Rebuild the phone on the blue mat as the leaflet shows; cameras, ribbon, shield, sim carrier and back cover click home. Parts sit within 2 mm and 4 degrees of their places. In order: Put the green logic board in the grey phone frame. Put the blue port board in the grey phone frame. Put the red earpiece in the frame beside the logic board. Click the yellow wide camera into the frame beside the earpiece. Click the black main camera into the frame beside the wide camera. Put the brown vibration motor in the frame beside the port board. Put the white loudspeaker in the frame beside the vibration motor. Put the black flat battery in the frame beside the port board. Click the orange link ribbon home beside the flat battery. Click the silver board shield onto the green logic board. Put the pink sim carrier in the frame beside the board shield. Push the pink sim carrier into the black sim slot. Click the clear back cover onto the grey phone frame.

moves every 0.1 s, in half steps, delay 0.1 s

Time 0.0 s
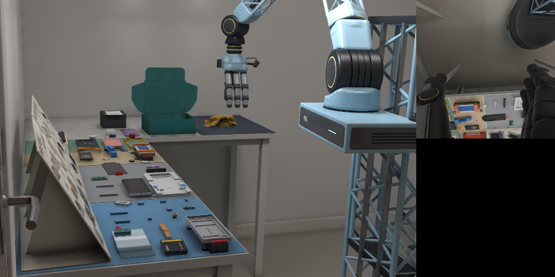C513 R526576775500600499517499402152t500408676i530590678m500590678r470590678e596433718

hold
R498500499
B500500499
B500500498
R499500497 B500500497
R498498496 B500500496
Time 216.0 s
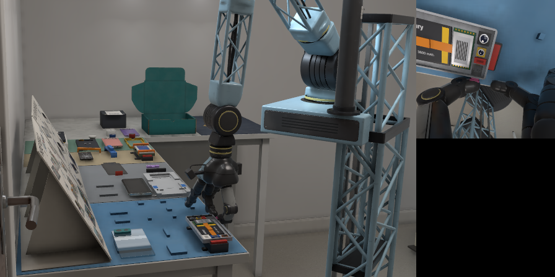C513 R511634601500600500454499589018t500478659i530621661m500519660r470625657e529451612

R481498493i500503497
R484500495
R500500500500500500500
R500498500i500503497
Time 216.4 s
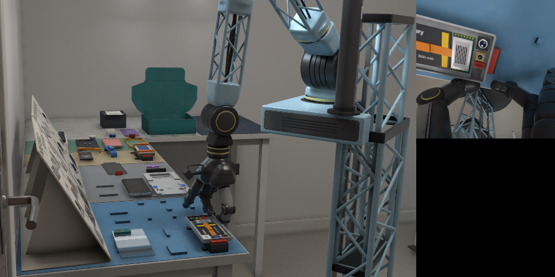C513 R510634601500600501454499589018t500478658i530620662m500519660r470625657e529451612

R500498500500502500500
Rt500501499i500503497
Ri500503497
Ri500503497
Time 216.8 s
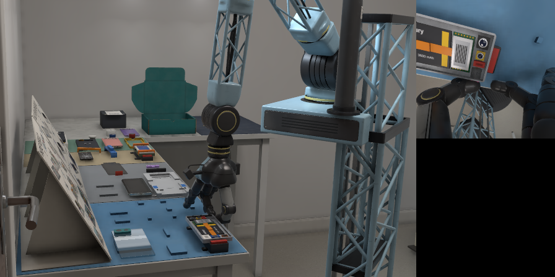C513 R510634601500600501454499589017t500478658i530617664m500519660r470625657e529451612

R498494499i500503497
R503476502498502499500i500504496
R508456502
R507436504t500501499i500506495
R506430501t500501500
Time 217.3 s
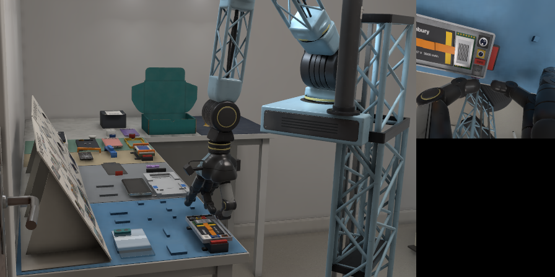C513 R511629601500600500455500589017t500479657i530615665m500519660r470625657e535445616

R502450501t500500501
Ri500505496
R500500500i500505496
Ri500505496
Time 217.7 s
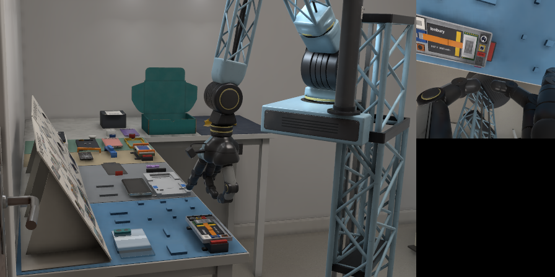C513 R511621602500600500455500589017t500479658i530619662m500519660r470625657e540440618

Ri500504496
Ri500503497
Rt500499500
Rt500492508m500509508
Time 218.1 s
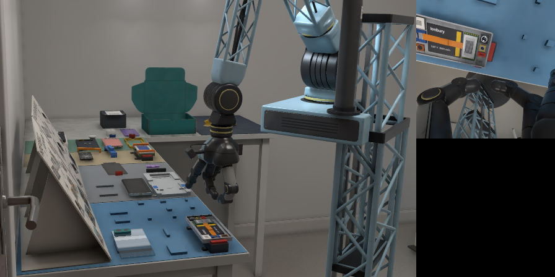C513 R512621601500600500455500589017t500478658i530624657m500519660r470625657e540440618

Rt500473518m500530518
Rt500447520m500548519
Rt500443511m500555510
Rt500458502
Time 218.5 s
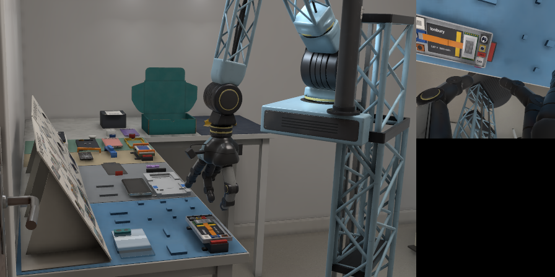C513 R512621601500600500455500589090t500444679i530624657m500557680r470625657e540440618

Rt500475496m500524497
Rt500487496
hold
R498498499500498500500t500499499m500499499
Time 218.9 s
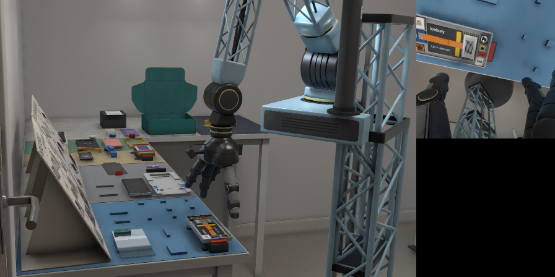C513 R512621601500600500455500589152t500409676i530624657m500590678r470625657e540440618

R491498495500488500500t500504500m500495500
R484500488500476500500t500507500m500492500
R476502481500462500500t500509500m500491500
R470500476502450501500t500510499m500490499
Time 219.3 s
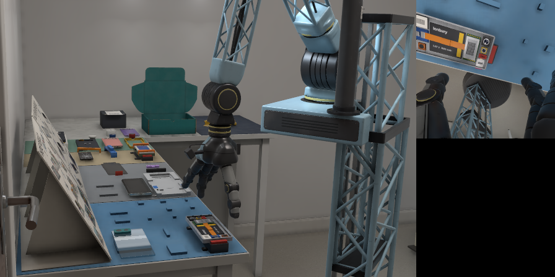C513 R509621599500600500442500581141t500416676i530624657m500581679r470625657e538441618

R467500474502438501500t500509499m500490499
R465500473500428500500t500507500m500490500
R464500474500422500500t500506500m500490500
R467498474500422500500t500506500m500489500
